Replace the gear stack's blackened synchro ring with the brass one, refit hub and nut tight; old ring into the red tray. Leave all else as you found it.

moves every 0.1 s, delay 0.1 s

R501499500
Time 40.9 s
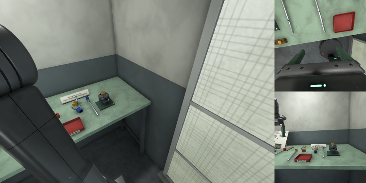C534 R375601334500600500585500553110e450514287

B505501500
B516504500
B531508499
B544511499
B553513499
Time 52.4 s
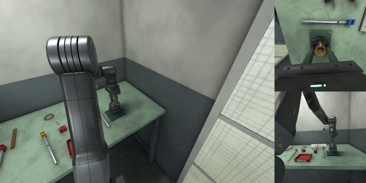C534 R458634408500600500440500580046e457529327

R500499498500556500500
R500499499500556500500
R500499499500556500500
R500499499500555500500
R500499499500555500500
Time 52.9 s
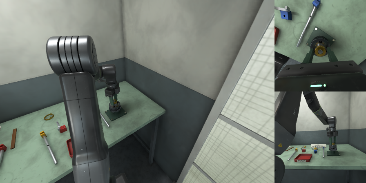C534 R458634408500600500537500593046e457529327

R500499499500556500500
R500499498500556500500
R500499498500556500500
R500499499500556500500
R500499499500556500500
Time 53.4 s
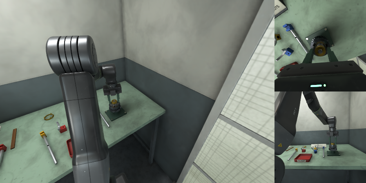C534 R458634408500600500599500517046e457529327

R500499499500556500500
R500500499500556500500
R500500499500556500500
R500499498500556500500
R500499498500556500500
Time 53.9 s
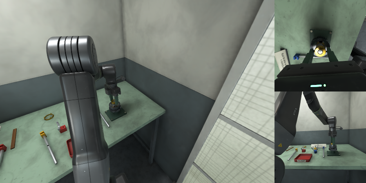C534 R458634408500600500565500424046e457529328

R500499499500556500500
R500499499500555500500
R500499499500555500500
R500499499501552500500
R500499499501534500500
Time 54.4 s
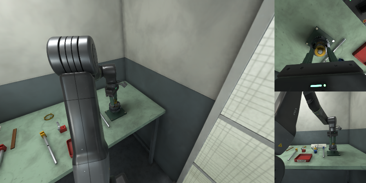C534 R458634408500600499469499405046e457529328

hold
hold
R500499499500500500460
R500499499500500500460
R500500498500500500460
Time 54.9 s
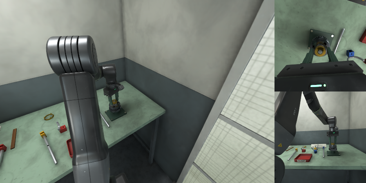C534 R458634408500600500443500418046e457529327

R500500498500500500463
R500499498500496500500
R500499498500477500500
R500498498500456500500
R500498498500446500500
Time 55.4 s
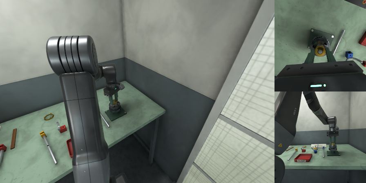C534 R458634408500600500454500411037e457529327

R500497498500444500500
R500497498500444500500
R500497498500444500500
R500496498500444500500
R500496498500444500500
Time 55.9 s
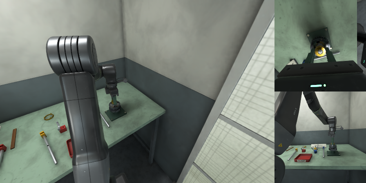C534 R458634408500600500551500414037e457529327

R500496498500444500500
R500496498500444500500
R500496498500444500500
R500496498500444500500
R500496498500444500500
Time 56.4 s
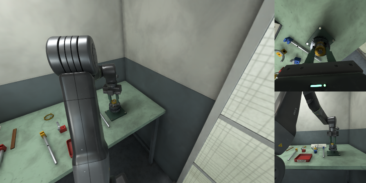C534 R458634408500600500600500499037e457529327

R500496498500444500500
R500496498500444500500
R500496498500444500500
R500496498500444500500
R500496498500444500500
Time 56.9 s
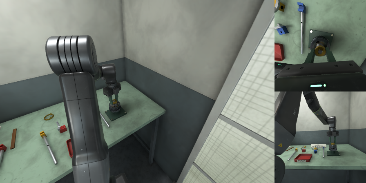C534 R458634408500600500553500585037e457529327

R500496498500444500500
R500496498500444500500
R500496498500444500500
R500496498500444500500
R500496498500444500500
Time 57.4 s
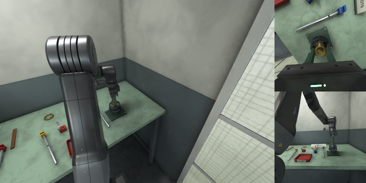C534 R458634408500600501455500589037e457529326

R500496498500444500500
R500496498500444500500
R500496498500448500500
R500496498500467500500
hold
